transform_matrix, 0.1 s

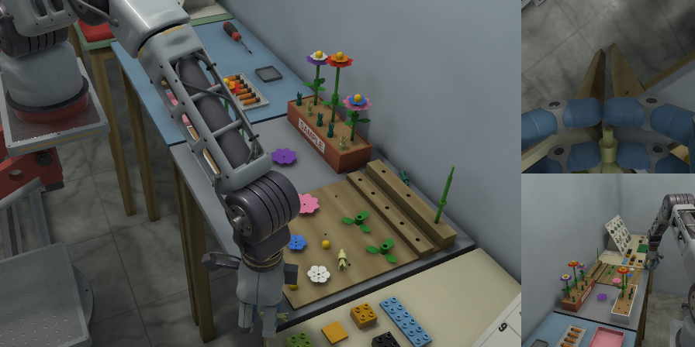R 496 -660 17, 0 1 -100, 56 83 1, 0, tips 18 -10 128, 18 5 127, -18 12 130, -18 -13 130. Base. Camera 282 -1105 734, 33 69 -64, 90 -43 0
matrix: -0.825 0.564 0.005 0.496 0.564 0.825 0.009 -0.660 0.001 0.010 -1.000 0.017; gripper: 0.000; thumb: 0.018 -0.010 0.128; index: 0.018 0.005 0.127; middle: -0.018 0.012 0.130; ring: -0.018 -0.013 0.130
base: 0.000 0.000 0.000

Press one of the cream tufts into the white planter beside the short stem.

matrix: -0.826 0.564 0.005 0.496 0.564 0.825 0.010 -0.660 0.002 0.011 -1.000 0.027; thumb: 0.018 -0.010 0.127; index: 0.018 0.005 0.126; middle: -0.018 0.005 0.126; ring: -0.018 -0.004 0.126
